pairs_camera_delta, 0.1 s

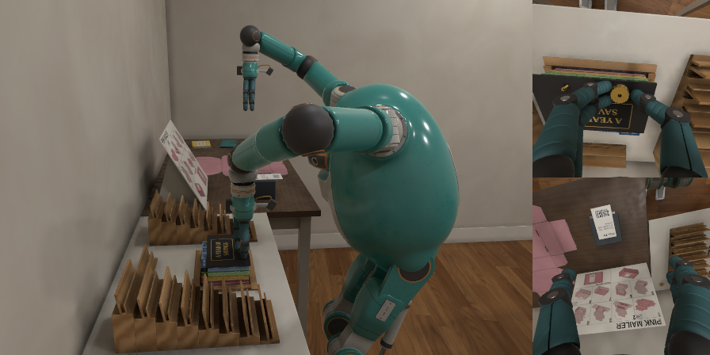R -59 -266 1650, -1 96 28, -2 28 -96, 126, tips 0 -75 146, 12 74 147, -12 74 147. L -59 181 1151, -2 96 29, 13 29 -95, 26, tips 0 22 145, 12 -21 147, -12 -21 147. Base. Camera 576, 1 -96 -28

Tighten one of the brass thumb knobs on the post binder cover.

R: position x=+0 y=+0 z=+0 | L: position x=+0 y=+1 z=+0 rotation rx=-0.1 ry=+7.2 rz=+2.1 grip=-7 thumb thumb_x=+0 thumb_y=-4 thumb_z=+0 index index_x=+0 index_y=+5 index_z=+0 middle middle_x=+0 middle_y=+4 middle_z=+0
